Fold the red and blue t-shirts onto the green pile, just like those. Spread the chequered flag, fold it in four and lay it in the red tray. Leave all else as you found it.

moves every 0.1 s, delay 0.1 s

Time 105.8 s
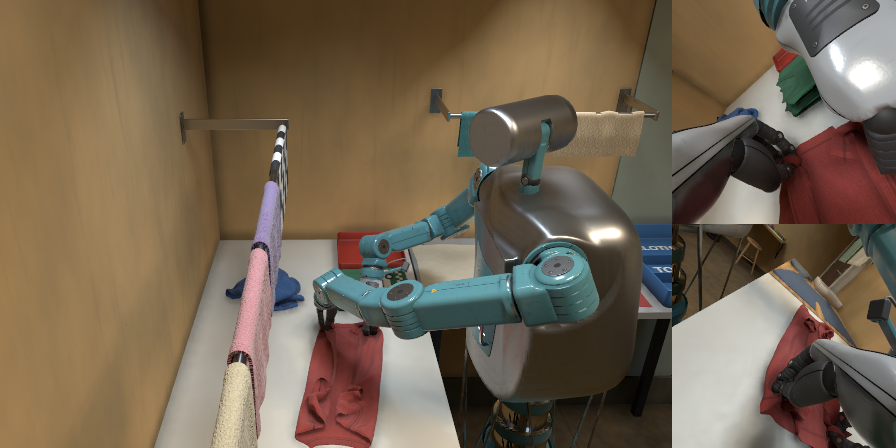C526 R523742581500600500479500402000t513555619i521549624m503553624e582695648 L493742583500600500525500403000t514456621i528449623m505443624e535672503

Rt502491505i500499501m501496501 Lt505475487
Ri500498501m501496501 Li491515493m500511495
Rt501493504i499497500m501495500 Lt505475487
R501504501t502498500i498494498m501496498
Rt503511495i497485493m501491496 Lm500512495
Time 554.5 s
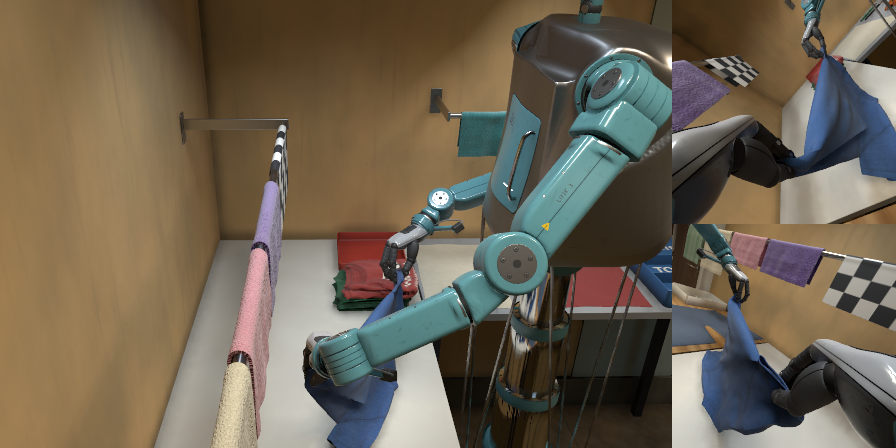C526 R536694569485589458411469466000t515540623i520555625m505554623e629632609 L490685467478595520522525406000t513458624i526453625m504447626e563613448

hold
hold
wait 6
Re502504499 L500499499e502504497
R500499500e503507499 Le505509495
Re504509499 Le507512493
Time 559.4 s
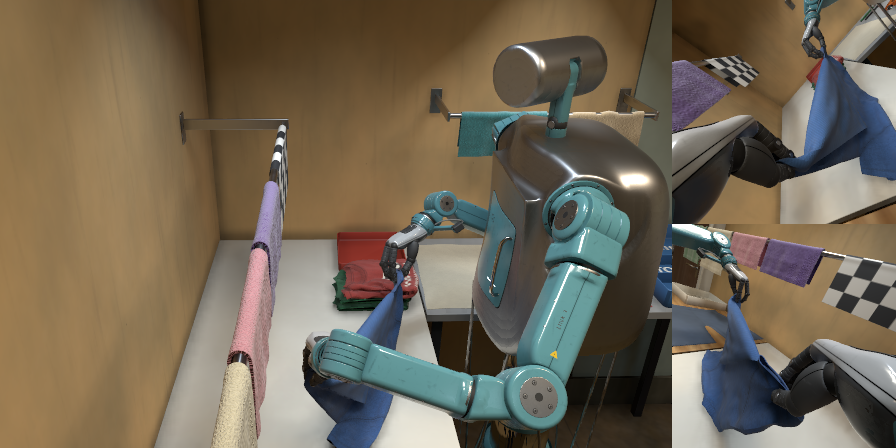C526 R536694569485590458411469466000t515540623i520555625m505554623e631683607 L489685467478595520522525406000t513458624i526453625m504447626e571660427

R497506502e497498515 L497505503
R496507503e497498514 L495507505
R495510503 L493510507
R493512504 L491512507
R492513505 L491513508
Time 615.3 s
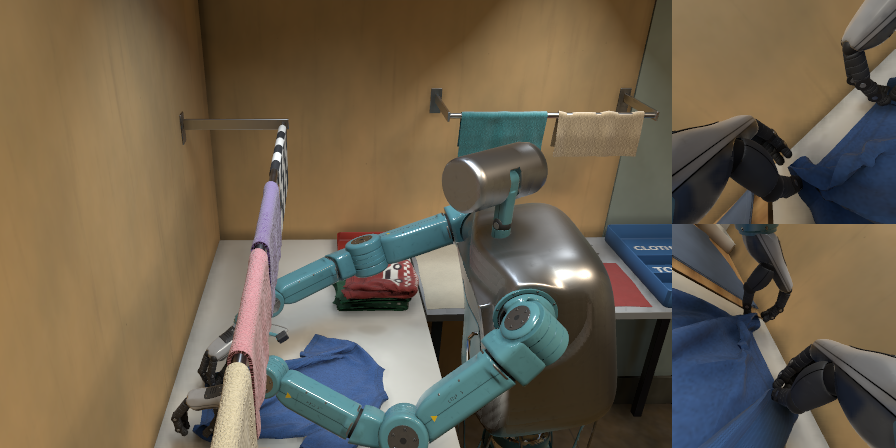C526 R428740528474595485429470437000t516542623i521554625m504552624e518689586 L426736487469595500595531497028t515475624i521432625m504432625e531714463

L502487499498505500500
L502486500498505500500
L502488500498506500500
L503490500498506500500
L504491500498506500500
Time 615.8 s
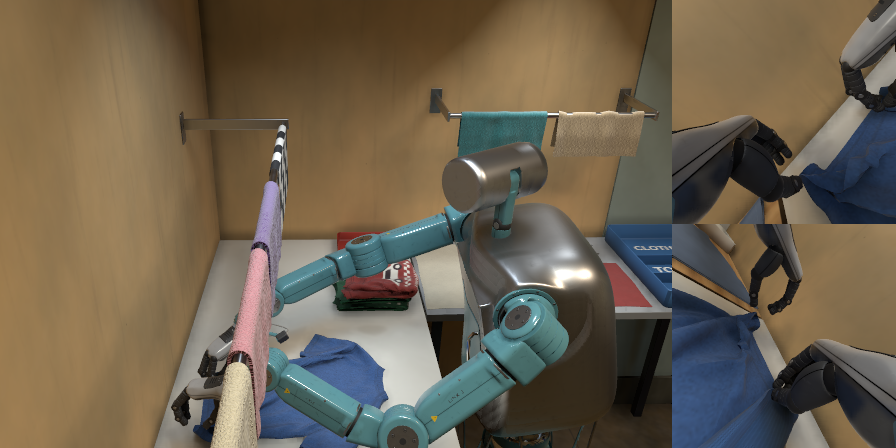C526 R428740528474595485429470437000t516542623i521554625m504552624e518689586 L427729487469595499594531487028t515475624i521432625m504432625e530712460

L505491500498506499500
L507492501498507499500
L508492501498507500500
L509494501498506500500
L509494501499506500500
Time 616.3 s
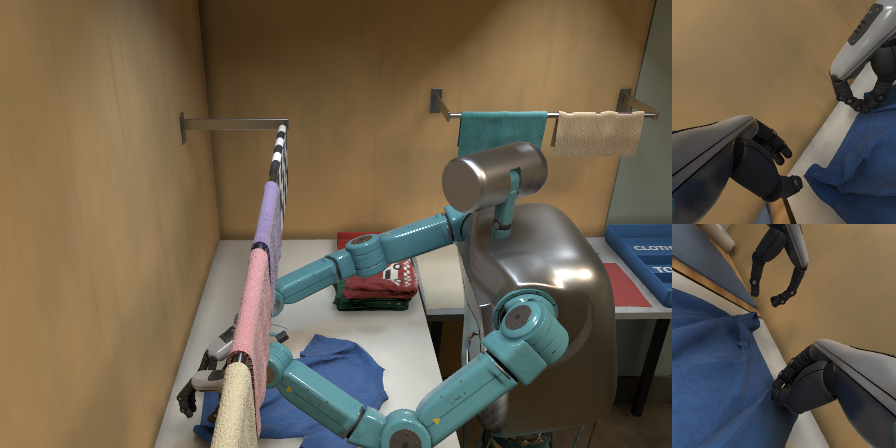C526 R428740528474595485429470437000t516542623i521554625m504552624e518689586 L431725487469595499592530475028t515475624i521432625m504432625e530711456

L508495501499505500500
L507496501499504500500
L506498501499503499500
L504499501499502499500
hold
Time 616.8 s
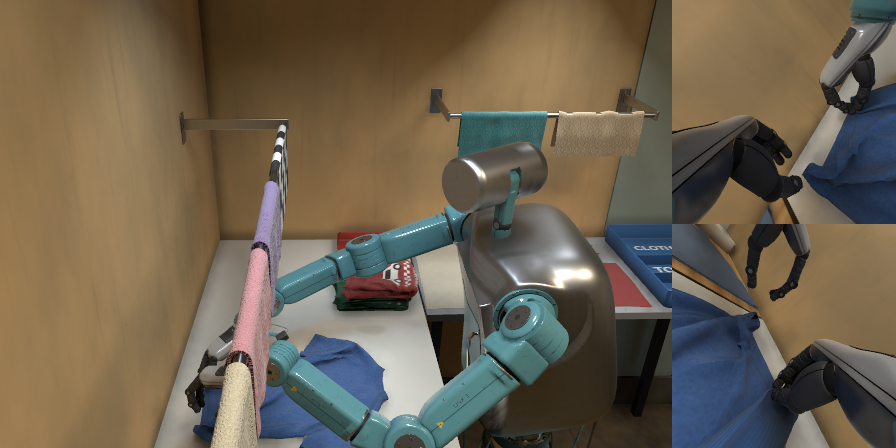C526 R428740528474595485429470437000t516542623i521554625m504552624e518689586 L435723487469595499590529467028t515475624i521432625m504432625e532711453

hold
hold
R499500499t501514495i499489496m500498499 L499501499501505501500
Rt500506498i500495498m500501500 L498502498501509502500t500501500i500499500m500499500
R499499498t500497500i500502500m500505501 L497503497500511502500
R498499497t500494501i501503500m500505501 L496503498500513501500
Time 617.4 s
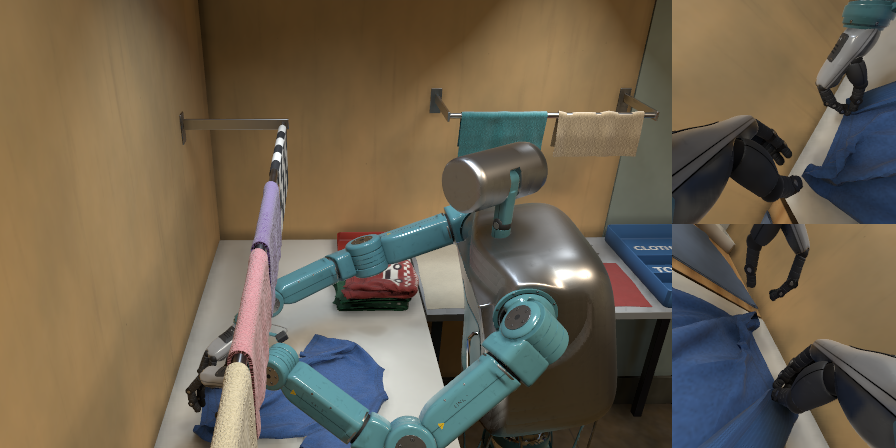C526 R428740528474595485429470437000t516542623i520555625m504553624e518689586 L434723487468595502587530461028t515475624i521431625m504431625e532711451

Rt500491501i500506500m500507501 L496503499501513501500
R498499498i500504500m500504501 L497503498501511502500
R499499498i500503500m500503500 L498502499500508501500
R499500498t500497500i500502500m500502500 L499501499500505501500
R498500499 L499502500500505501500
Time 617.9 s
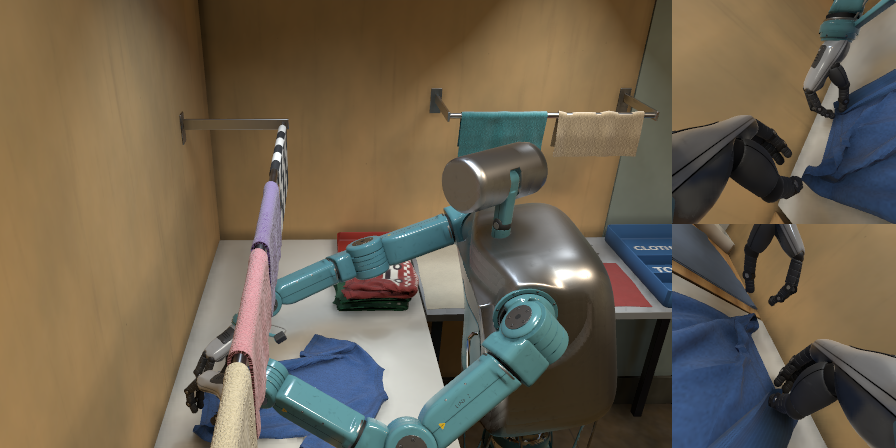C526 R427740526474595485429470437012t515533624i521560625m504560625e519688582 L433725487467594509577532445030t515475624i521431625m504431625e531708449

R498500497t500497500i500503500m500503500 L498503499500507501500
R499500497t500497500 L498504498499510502500
R500499497t500496500i500503500m500503500 L498504498499512503500
R500499498500500499500t500496500e503493485 L498505499500513503500
R500497498t500496500i500502500m500502500e503492483 L498506499500514502500
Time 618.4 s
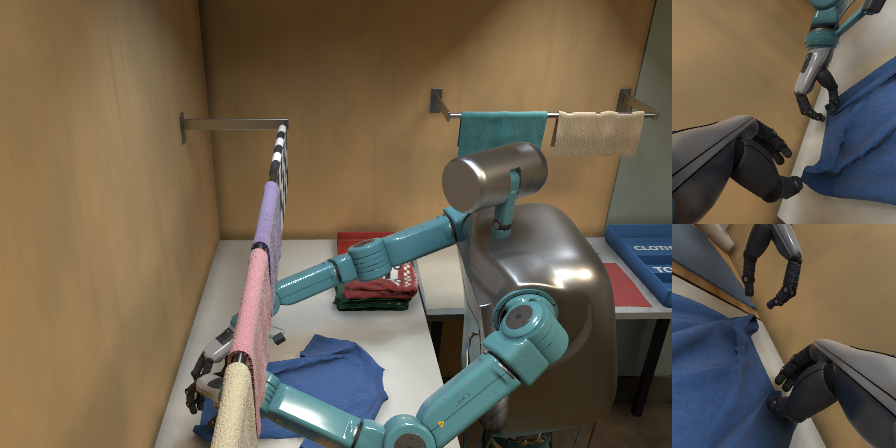C526 R427739525474595485429470437019t515530624i521564625m504564625e520686577 L432726486466593513567534434030t515475624i521431625m504431625e530707449

R499492499500500500500t500499500e498497503 L498507499499514502500
R498488502500500501500i500502500m500502500e493503525 L497507500498513503500
R501488503e492503533 L497507500498513503500
R504487502t500499500 L498508499498513503500
R505486502500499500500m500501500 L499507499499511502500
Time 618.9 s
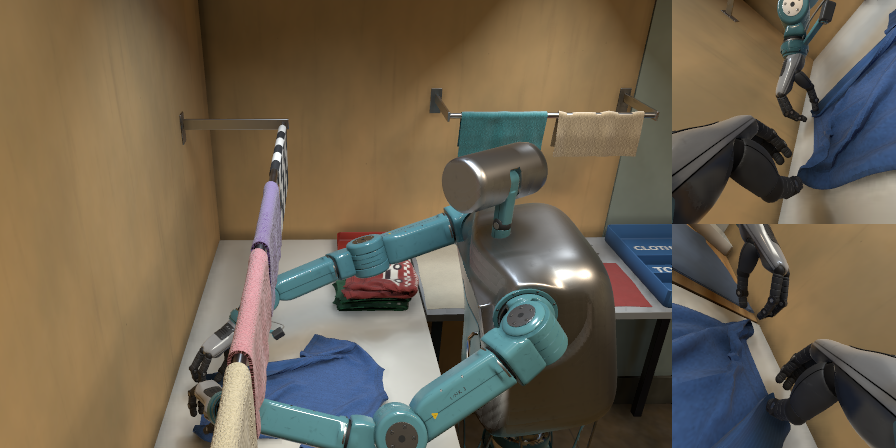C526 R427735525474595485429470437025t515527624i521567625m504567625e518685581 L430730486465592520547535419030t515475624i521431625m504431625e526702452

R505488503501498500500 L499507500499508502500
R504489504503496501500 L499506500499505501500
R504491506504495502500i500501500 L500506500
R505492508504494502500 L499506500
R506492509504494502500 L499507500
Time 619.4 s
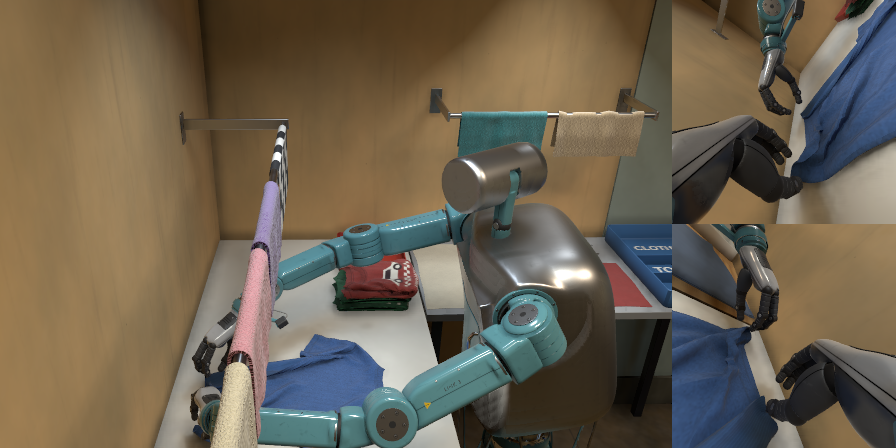C526 R429729527473595487432471432026t515526624i521567625m504568625e516683591 L430733486466591523535535413030t515475624i521431625m504431625e522697455

R505492510504494501500 L499506500
R506493511504494501500m500501500 L500505500
R506494512503494502500 L500505501
R506495513503495502500 L500505501
R506497512503496501500 L500504500
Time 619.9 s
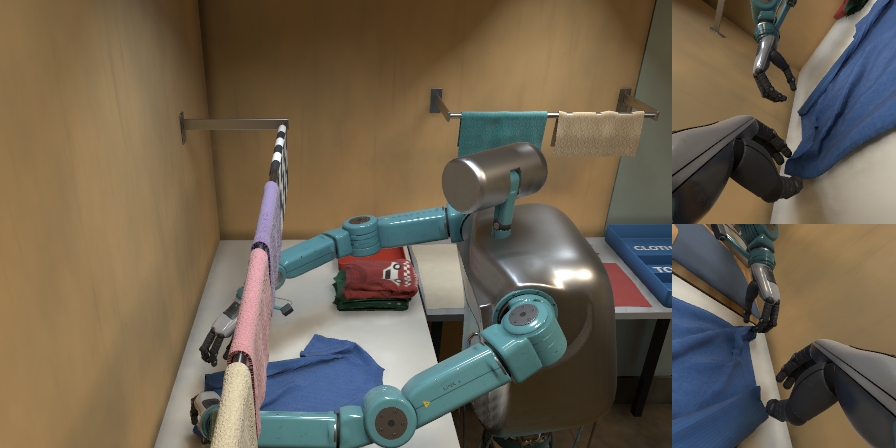C526 R432725533470595491442474423027t515526624i521568625m504568625e516681602 L430736487466591523535535413030t515475624i521431625m504431625e522697457

R505498510503496501500 L500503500
R503498507 L500502500
R502499505501498500500 L500502500
hold
hold
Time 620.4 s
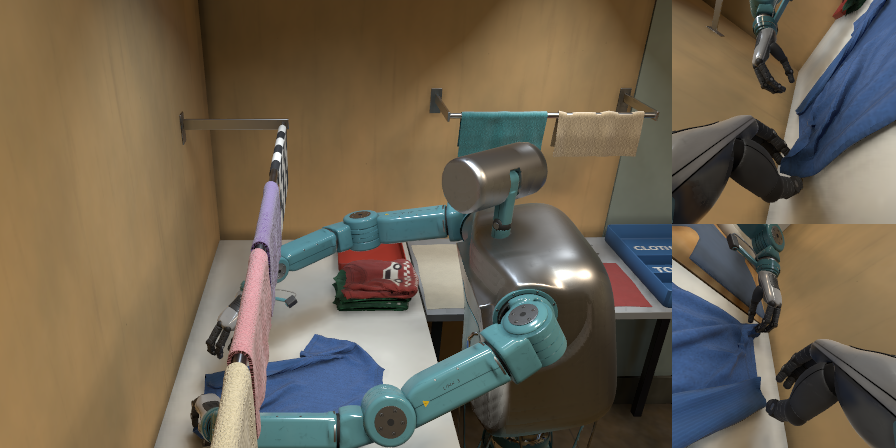C526 R434724537469595493446476419027t515526624i521568625m504568625e516681606 L430738487466591523535535413030t515475624i521431625m504431625e522697457

R500500500
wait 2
Lt500499500i500501500
Lt500495499i500504499m500502499
Lt500498500i500502500m500502500
Lt500497500i500502500
Lt501491498i500506499m500503499
Lt500500501i500501500m501500500
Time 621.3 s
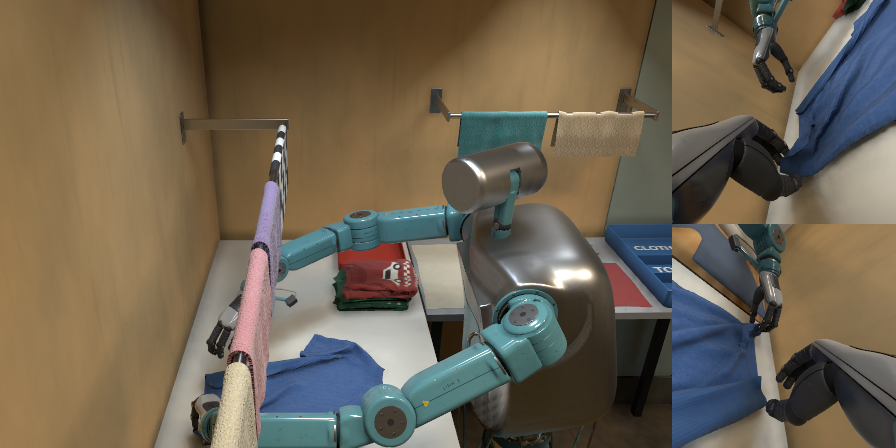C526 R434724538470595493446477419027t515526624i521568625m504568625e516681606 L430738487466591523535535413024t515472624i521434625m504433625e522697457

Lt500495499i500504499m500503500
Lt501490497i500507498m500505499
Lt501484495i499510497m500506498
Lm500505499
Li500505499m500503499
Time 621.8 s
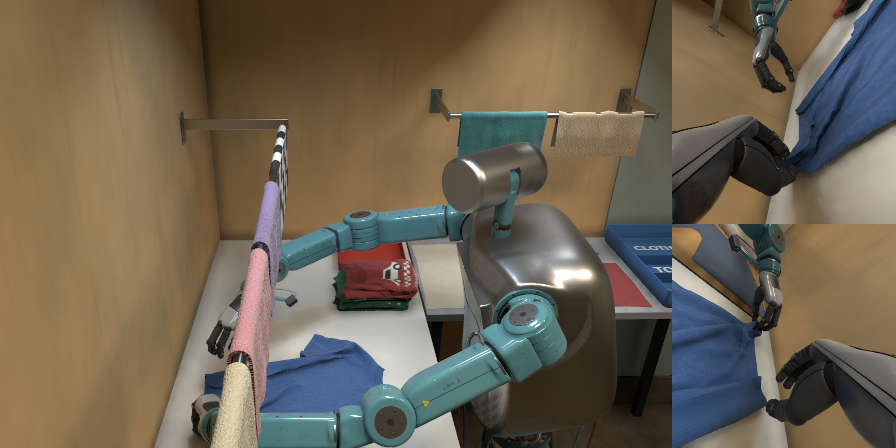C526 R434724538470595493446477419027t515526624i521568625m504568625e516681606 L430738486466591523535535413001t516457620i520444623m504439623e522697457

Lt501495499m500503500
Li500505499
Lt501495499i500506499m500503500
Lt501494498i499507498m500503500
hold
Lt501493498i499507498m500503500
Lt501492497
Li500508497
Lt502491497i500509497m500503499
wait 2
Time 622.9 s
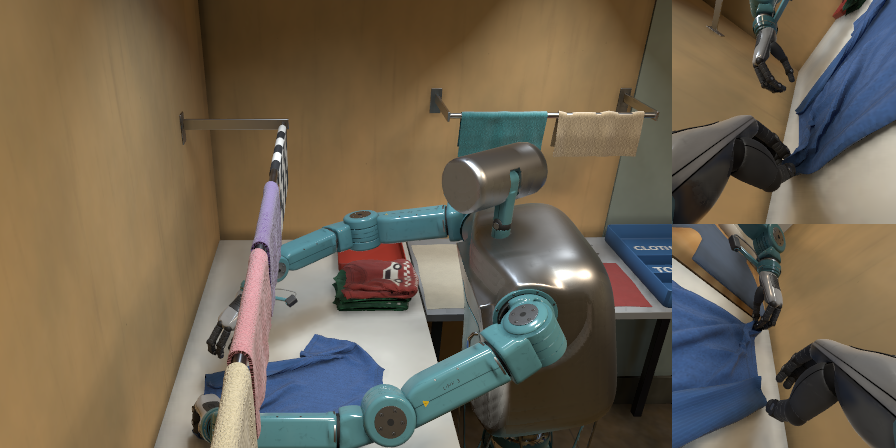C526 R434724538470595493446477419027t515526624i521568625m504568625e516681606 L430738486466591523535535413000t516456622i521445624m504446624e522697457

Lt501490496
Li499510496m500503499
R501500501 L499499501
R501500502 L499497502
R502499503 L500495503499499500500
R503499504 L500494504498498500500
R504499505 L499492505497498500500
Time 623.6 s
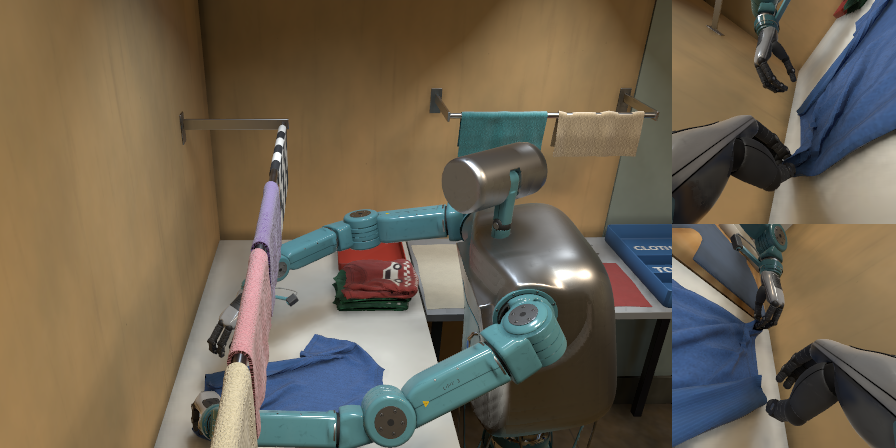C526 R435724539470595493446477419027t515526624i521568625m504568625e516681607 L430736487466591522536534413000t516456622i520445624m504447624e522698457

R504499507 L499491507496499499500
R504499507 L499493508496498499500
R504498506 L499495509496498500500
R504499506 L499497510496498500500
R504499505 L499499512497498500500
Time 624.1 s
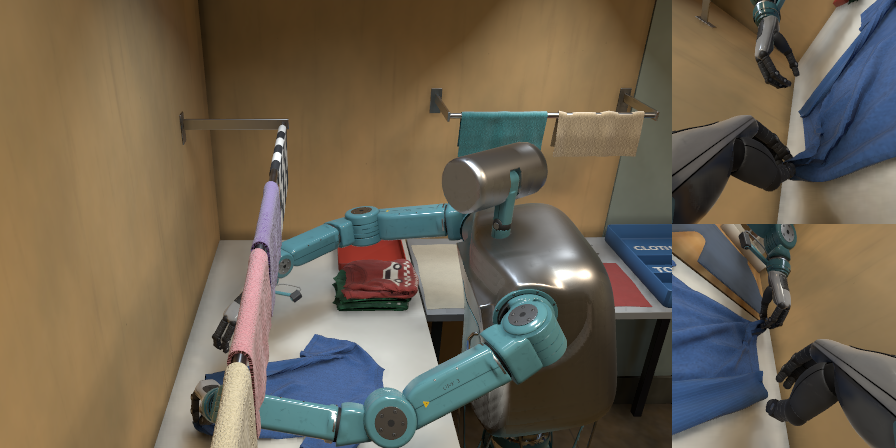C526 R437723542470595493446477419027t515526624i521568625m504568625e517680613 L429733491466593513540527412000t516456622i520445624m504447624e523699457

R503499505 L499499513497498500500
R503499505 L499500513496497500500
R503499504 L499499513496497500500
R503499505 L499500513497498500500
R503499505 L498500512497498500500
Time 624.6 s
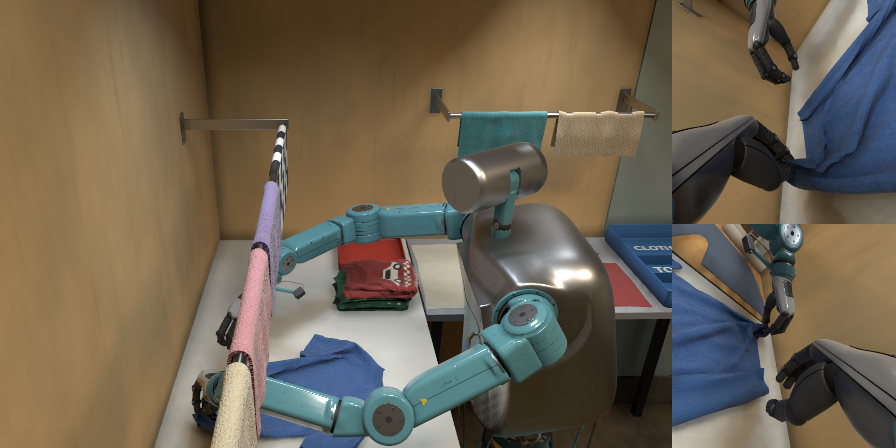C526 R439723544470595493446477419027t515526624i521568625m504568625e518680615 L429733497465594506543522413000t516456622i520445624m504447624e522700459

R503499505501499500500e501495505 L499501511496497500500
R503499505501498499500 L499503511496497500500
R503498505501497499500 L499505510497498500500
R503500505501496499500 L499508510497498500500
R503500505501497499500 L499508508497497500500
